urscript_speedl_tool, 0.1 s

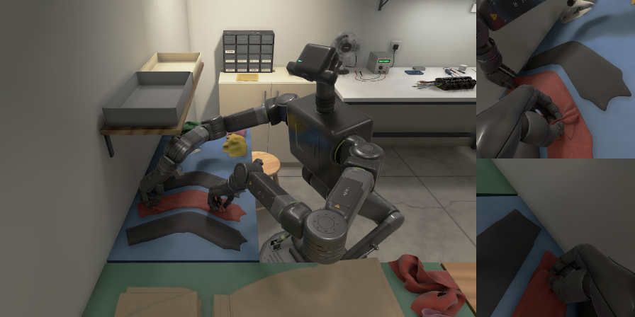R -303 720 801, -2 100 -1, -93 -2 -37, 0, tips 18 47 121, 22 60 126, 4 53 124, -12 52 122, -28 54 110. L -55 720 794, -2 100 1, 85 3 -53, 1, tips 16 -41 123, 21 -58 125, 4 -57 125, -13 -53 122, -28 -56 109. Base. Camera 1538, 0 55 84, 100 0 0

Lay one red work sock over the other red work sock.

speedl(in_tool([0.007, 0.011, 0.004, 0.00, 0.00, 0.00]), a=5) # right
rq_move(234) # right
set_thumb([0.001, -0.024, 0.000]) # right
set_index([0.000, 0.000, 0.000]) # right
set_middle([0.000, 0.000, 0.000]) # right
set_ring([0.000, -0.013, -0.001]) # right
set_little([0.016, -0.008, 0.000]) # right
speedl(in_tool([-0.002, 0.009, -0.001, 0.00, 0.00, 0.00]), a=5) # left
rq_move(250) # left
set_thumb([0.000, 0.070, 0.022]) # left
set_index([0.000, -0.050, 0.010]) # left
set_middle([-0.010, -0.030, 0.000]) # left
set_ring([0.000, -0.040, 0.000]) # left
set_little([0.000, -0.040, 0.000]) # left
set_base([0.000, 0.000, 0.00])
